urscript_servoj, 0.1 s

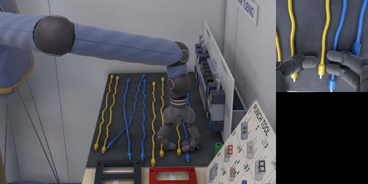R joints 102 47 -118 84 -72 7 128, 845 -455 5, 1 -4 -100, 100 -2 1, 19, tips 0 -22 159, 15 20 160, -15 20 160. Torso joints 649. Base. Camera 774 -1792 821, -5 91 -40, 100 4 -3
servoj([1.7715, 0.8200, -2.0618, 1.4732, -1.2553, 0.1260, 2.2322])
rq_move(222)
set_thumb([0.000, -0.022, 0.159])
set_index([0.015, 0.020, 0.160])
set_middle([-0.015, 0.020, 0.160])
set_torso([0.649])
set_base([0.000, 0.000, 0.0000])

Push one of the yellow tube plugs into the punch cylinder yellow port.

servoj([1.7709, 0.8258, -2.0581, 1.4886, -1.2657, 0.1169, 2.2659])
rq_move(217)
set_thumb([0.000, -0.022, 0.158])
set_index([0.015, 0.024, 0.163])
set_middle([-0.015, 0.022, 0.160])
set_base([0.000, 0.000, 0.0004])
